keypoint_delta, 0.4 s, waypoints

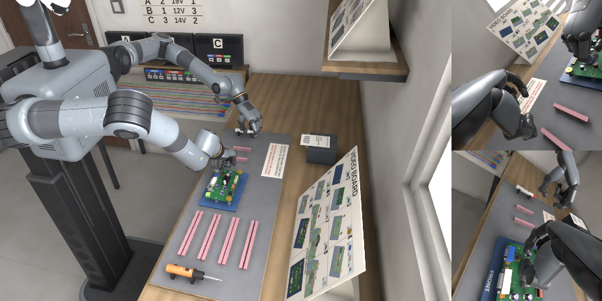R -61 780 889, -5 100 -2, 60 5 80, 2, tips 17 32 108, 25 57 111, 6 44 70, -13 41 62. L 51 741 1053, 2 100 -10, -66 8 74, 18, tips 17 -23 108, 26 -71 109, 6 -44 75, -13 -40 66. Base. Camera 1653, -4 61 79, 100 6 0

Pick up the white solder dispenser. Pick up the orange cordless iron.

R468473420507501480522501511t500487500i501515499m500500504r500499503 L484502547516498459528494494t500500500i500500500m500500499r500500500 B500500500
